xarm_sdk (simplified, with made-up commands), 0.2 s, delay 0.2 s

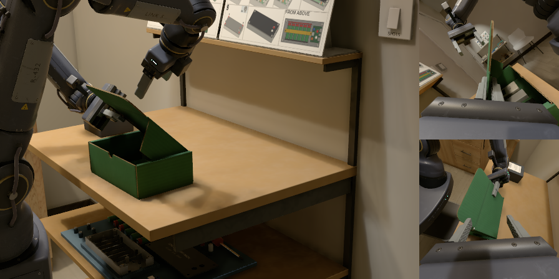R 448 -82 1025, -4 68 -73, 91 33 26, 79. L 440 68 926, 2 -100 0, -69 -1 -72, 9. Base. Camera -160 -1176 1287, 54 79 -30, 82 -57 -3
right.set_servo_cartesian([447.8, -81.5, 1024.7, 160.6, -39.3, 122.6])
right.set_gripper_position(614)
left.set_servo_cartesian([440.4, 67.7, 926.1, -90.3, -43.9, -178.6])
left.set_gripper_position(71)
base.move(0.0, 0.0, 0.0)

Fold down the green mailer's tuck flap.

right.set_servo_cartesian([434.8, -11.4, 1019.0, 161.5, -30.6, 123.9])
left.set_servo_cartesian([439.3, 68.1, 925.8, -89.9, -42.9, -179.2])
left.set_gripper_position(40)
base.move(0.1, 0.0, 0.0)
